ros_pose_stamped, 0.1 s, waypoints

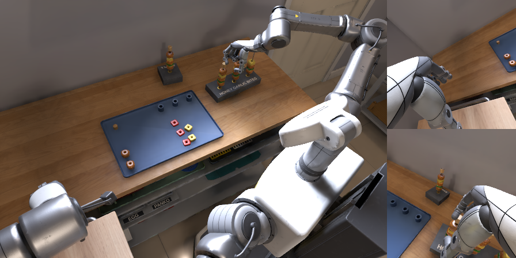R 531 -266 204, 4 34 -94, 99 -11 0, 22, tips 15 24 122, 17 77 124, 7 47 80, -11 43 71. L 360 504 324, 0 0 -100, -100 0 0, 104, tips 9 10 133, 25 -112 135, 6 -113 135, -11 -113 131. Camera 33 485 967, 39 -45 -80, -69 -72 6
right_pose: {position: {x: 0.5312, y: -0.2659, z: 0.2037}, orientation: {x: -0.735, y: -0.656, z: -0.130, w: 0.116}}
right_gripper: {position: 0.0219}
right_thumb: {thumb_x: 0.0153, thumb_y: 0.0240, thumb_z: 0.1223}
right_index: {index_x: 0.0172, index_y: 0.0771, index_z: 0.1239}
right_middle: {middle_x: 0.0071, middle_y: 0.0470, middle_z: 0.0800}
right_ring: {ring_x: -0.0106, ring_y: 0.0435, ring_z: 0.0711}
left_pose: {position: {x: 0.3596, y: 0.5041, z: 0.3241}, orientation: {x: 0.707, y: -0.707, z: -0.001, w: 0.001}}
left_gripper: {position: 0.1037}
left_thumb: {thumb_x: 0.0088, thumb_y: 0.0100, thumb_z: 0.1331}
left_index: {index_x: 0.0249, index_y: -0.1125, index_z: 0.1348}
left_middle: {middle_x: 0.0065, middle_y: -0.1126, middle_z: 0.1353}
left_ring: {ring_x: -0.0113, ring_y: -0.1133, ring_z: 0.1313}

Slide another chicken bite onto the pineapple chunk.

right_pose: {position: {x: 0.5344, y: -0.1633, z: 0.1867}, orientation: {x: -0.736, y: -0.655, z: -0.129, w: 0.115}}
right_thumb: {thumb_x: 0.0152, thumb_y: 0.0244, thumb_z: 0.1223}
right_middle: {middle_x: 0.0071, middle_y: 0.0470, middle_z: 0.0801}
right_ring: {ring_x: -0.0106, ring_y: 0.0433, ring_z: 0.0705}
left_pose: {position: {x: 0.3595, y: 0.5036, z: 0.3244}, orientation: {x: 0.707, y: -0.707, z: 0.000, w: 0.000}}
